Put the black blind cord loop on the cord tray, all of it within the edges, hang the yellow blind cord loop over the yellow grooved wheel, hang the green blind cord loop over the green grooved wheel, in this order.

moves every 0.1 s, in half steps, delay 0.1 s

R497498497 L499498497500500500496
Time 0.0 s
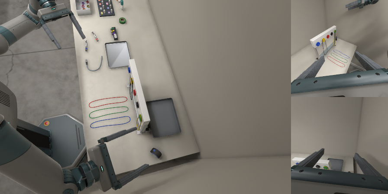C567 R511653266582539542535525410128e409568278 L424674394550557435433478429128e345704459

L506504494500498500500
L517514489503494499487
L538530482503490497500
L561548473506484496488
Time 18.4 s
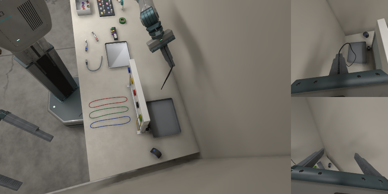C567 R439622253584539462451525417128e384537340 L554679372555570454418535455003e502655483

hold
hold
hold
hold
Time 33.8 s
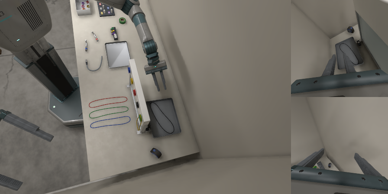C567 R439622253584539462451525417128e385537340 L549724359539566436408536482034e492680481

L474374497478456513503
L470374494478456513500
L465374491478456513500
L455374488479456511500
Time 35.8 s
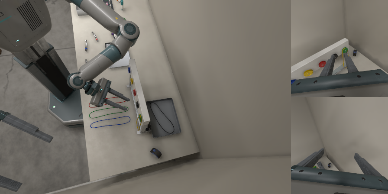C567 R438622253584539462451525417128e385537341 L496700321582554483478504403040e492658402

L522624470493472502500e453486425
L523604478495478502500e459488438
L520580486495484502500e466488452
L513548492e479488469
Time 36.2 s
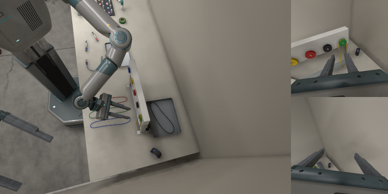C567 R439622253584539462451525417128e385537341 L500719316584554495494501400040e485655389

L505524498497496501500
hold
hold
hold
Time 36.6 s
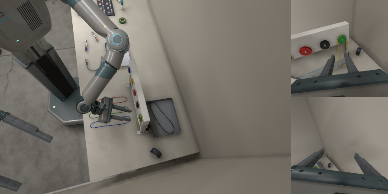C567 R438622253584539462451525417128e384537340 L501724315584554497497500400040e482654385

hold
L499498502
hold
L501498503
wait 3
L512502502500498500496e498492495
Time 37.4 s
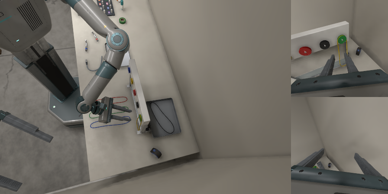C567 R438622253584539462451525417128e384537340 L501724315584554497496500400040e482654385

L527504501e499478491
L546508502500498500496e502466490
L557508501499498502500e505464493
L556508503499498502500e505476498
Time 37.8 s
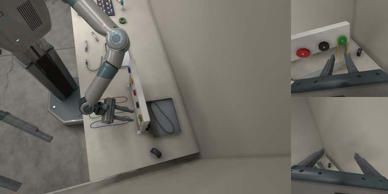C567 R438622253584539462451525417128e385537340 L506725314584554498497500400040e482651384

L547504504e506488502
L530502505500500500496e505496504
hold
L504498501500500500496
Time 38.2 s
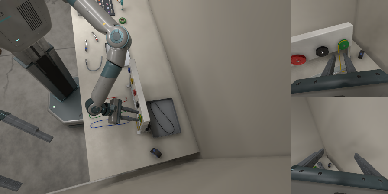C567 R439622253584539462451525417128e385536340 L513726315584554499498500400032e483648384

L499496502500500500496
L499496502500500500496
L499498502500500500496
L499498502500500500496
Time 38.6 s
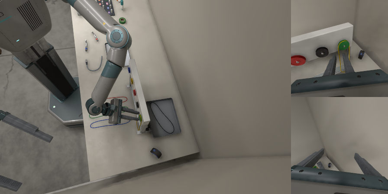C567 R438622253584539462451525417128e384537341 L513726315584554499498500400024e483647385

L499498502500500500496
L497498503500500500496
L499498504500500500496
L499498504498500499496
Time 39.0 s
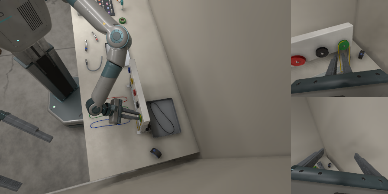C567 R439622253584539462451525417128e384537341 L513726315584554499498500400016e483647385

L499498502498500499496
L499498502500500500496
L499498502500500500497
L499498502500500500497
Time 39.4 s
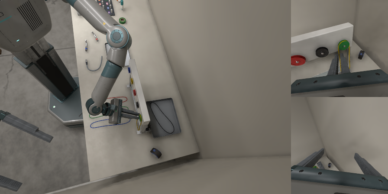C567 R438622253584539462451525417128e384537341 L513726315584554499498500400008e483648385

hold
L499498504500500500497
hold
hold
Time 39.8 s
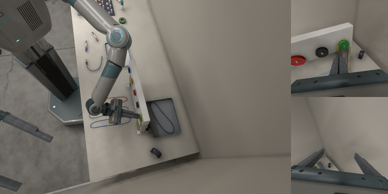C567 R438622253584539462451525417128e384537340 L513726315584554499498500400002e483648385

hold
hold
L497498501500500500505
hold
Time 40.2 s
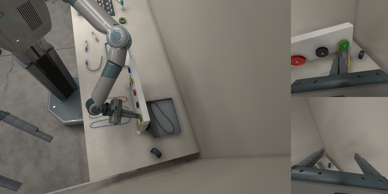C567 R438622253584539462451525417128e384537340 L513726315584554499498500400003e483648385

L490492505503500503500
L477484511508500507505
L469466514518500515500
L469446514527500520500
L477430511536498524500
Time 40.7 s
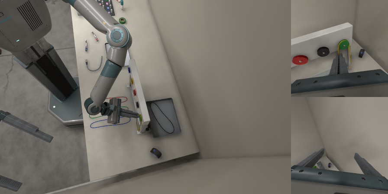C567 R439622253584539462451525417128e384537340 L511725315582557501498504400003e484646385

L484420503541498521500
L481420487542498519500
L470424470541498517500
L446442485531494513500
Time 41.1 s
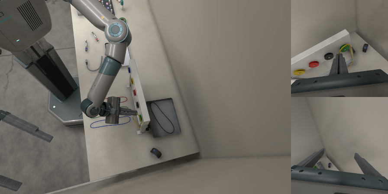C567 R439622253584539462451525417128e384537341 L508713316575565514497524403003e482637381

L424462515518492509500e463464461
Re504502495 L424482564505488504500e494444494
L438492605499484502500e514422514
L457498636499478504500e531428532
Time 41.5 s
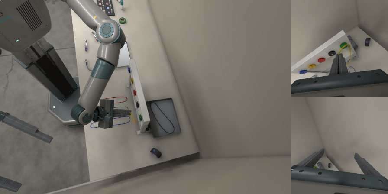C567 R438622252584539462451525417128e385536340 L498706315570567525498536407003e476630375

L465498649499474504500e536428543
L468500652501474504500e538442548
L468500652501474504500e542460554
L468500646501474504500e547478559
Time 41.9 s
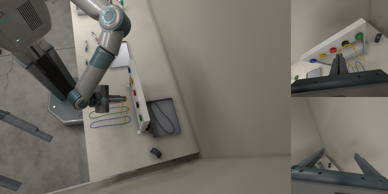C567 R439622253584539462451525417128e384536340 L492706336567568531508535407003e481618381

L469500638499476504500e545488559
L473498616499480502500e539494552
L480500591499484502500
L488500557
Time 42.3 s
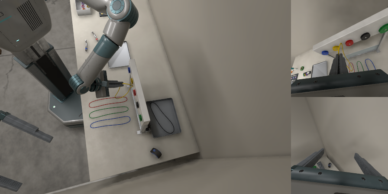C567 R438622253584539462451525417128e384537340 L487706358561569538518535408003e488615390

L493500531
hold
hold
hold
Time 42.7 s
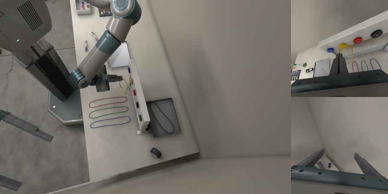C567 R439622253584539462451525417128e384537340 L485706365559570541522535409003e491615393

hold
hold
hold
hold
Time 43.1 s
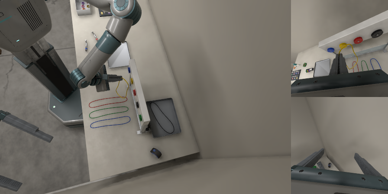C567 R439622253584539462451525417128e384537340 L485707365559570541522535409003e491615393

hold
hold
hold
hold
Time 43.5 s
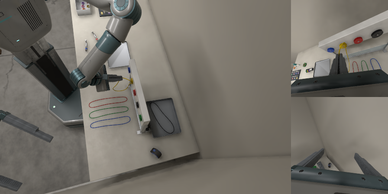C567 R439622253584539462451525417128e384537340 L485707365559570541522535409003e491615393

hold
hold
L515498505
L534500512
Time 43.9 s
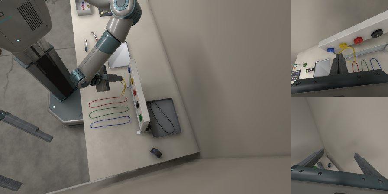C567 R439622253584539462451525417128e384537340 L485707365559570541522535409003e491615393

L553502524
L562506535
L548516543
L528528546
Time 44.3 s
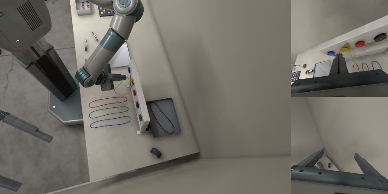C567 R438622253584539462451525417128e384537340 L492707367559570541522535409003e494614398

L508544537
L497556525501500498500
L498566512498500495500
L500566500495502490500
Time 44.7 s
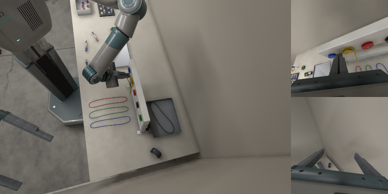C567 R439622253584539462451525417128e384537340 L496713373559570541522535409003e497618402

L505560491489506479500e486548469
L509548486482508468500
L514536486479508465500
L516524486479508469500
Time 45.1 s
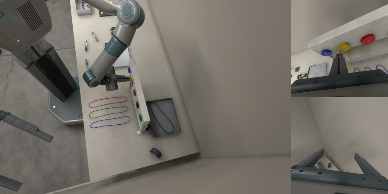C567 R439622253584539462451525417128e384537341 L497723372566565537524529407003e495626398

L512514491
hold
hold
L499500502498500499500
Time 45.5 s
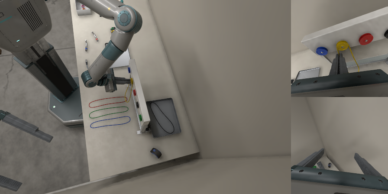C567 R438622253584539462451525417128e384537341 L499726370575559529523517404003e493630395

hold
hold
hold
hold
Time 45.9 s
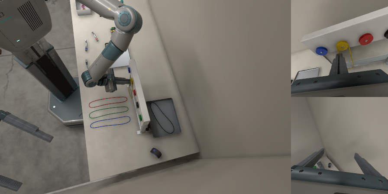C567 R439622253584539462451525417128e384537341 L499727370576559529523516404003e493630395

hold
hold
hold
hold
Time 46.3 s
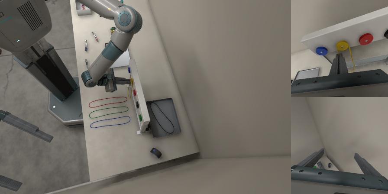C567 R439622253584539462451525417128e384537341 L499727370576559529523516404003e493630395

hold
hold
hold
hold
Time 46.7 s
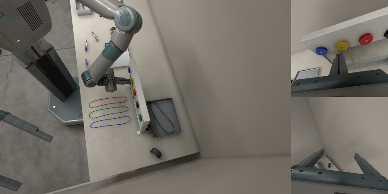C567 R439622253584539462451525417128e384537341 L499727370576559529523516404003e493630395

hold
hold
hold
hold
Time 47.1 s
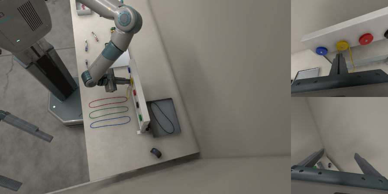C567 R439622253584539462451525417128e384537341 L499727370576559529523516404003e493630395

hold
hold
hold
hold
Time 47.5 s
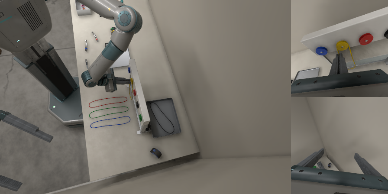C567 R439622253584539462451525417128e384537341 L499727370576559529523516404003e493630395

hold
hold
hold
hold
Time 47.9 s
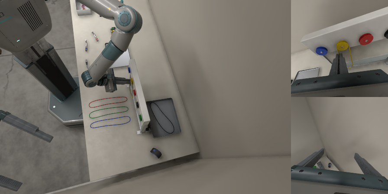C567 R439622253584539462451525417128e384537341 L499727370576559529523516404003e493630395

hold
hold
hold
hold
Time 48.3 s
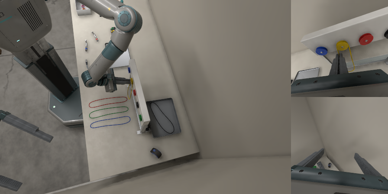C567 R439622253584539462451525417128e384537341 L499727370576559529523516404003e493630395

hold
hold
hold
hold
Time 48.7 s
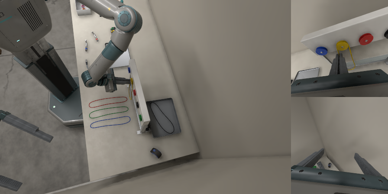C567 R439622253584539462451525417128e384537341 L499727370576559529523516404003e493630395

hold
hold
hold
hold
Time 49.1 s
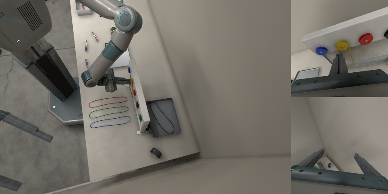C567 R439622253584539462451525417128e384537341 L499727370576559529523516404003e493630395

hold
hold
hold
hold
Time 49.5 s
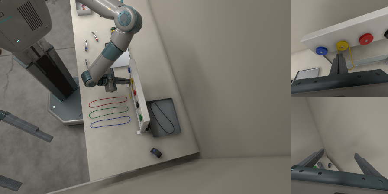C567 R439622253584539462451525417128e384537341 L499727370576559529523516404003e493630395

hold
hold
hold
hold
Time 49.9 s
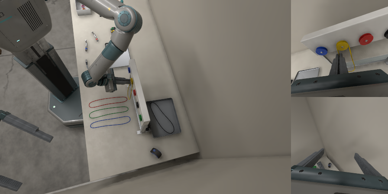C567 R439622253584539462451525417128e384537341 L499727370576559529523516404003e493630395

hold
hold
hold
hold
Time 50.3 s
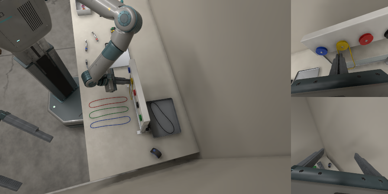C567 R439622253584539462451525417128e384537341 L499727370576559529523516404003e493630395

hold
hold
hold
hold
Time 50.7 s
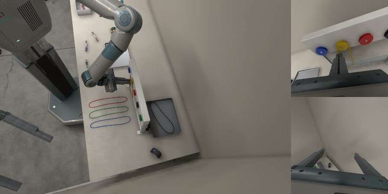C567 R439622253584539462451525417128e384537341 L499727370576559529523516404003e493630395

hold
hold
hold
hold
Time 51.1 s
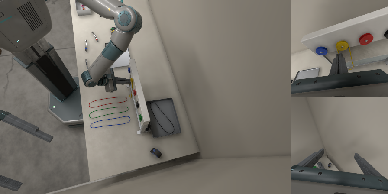C567 R439622253584539462451525417128e384537341 L499727370576559529523516404003e493630395

hold
hold
hold
hold
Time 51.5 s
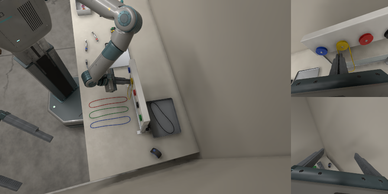C567 R439622253584539462451525417128e384537341 L499727370576559529523516404003e493630395

hold
hold
hold
hold
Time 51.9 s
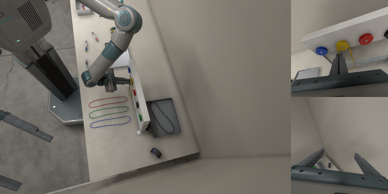C567 R439622253584539462451525417128e384537341 L499727370576559529523516404003e493630395

hold
L499498502500500500517
hold
hold
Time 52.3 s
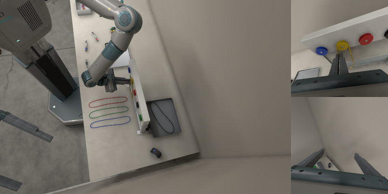C567 R439622253584539462451525417128e384537341 L499727370576559529523516404018e493630395

hold
hold
hold
hold
